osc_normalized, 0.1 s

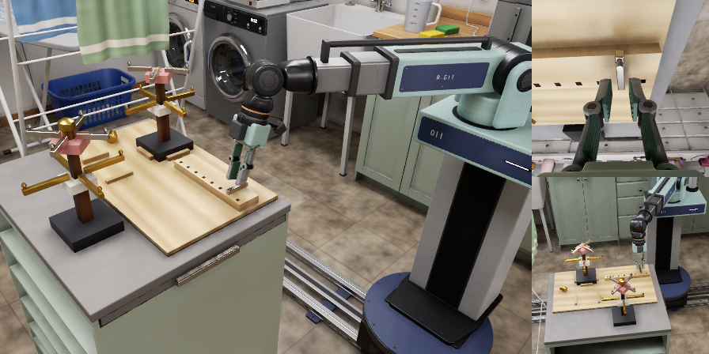R 632 -289 71, 32 0 -95, 0 100 0, 20. Base. Camera 1222 390 635, -60 -60 -53, -72 69 4

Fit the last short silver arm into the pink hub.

[0.002, -0.002, -0.022, 0.000, 0.000, 0.000, 0.59, 0.000, 0.000, 0.000]
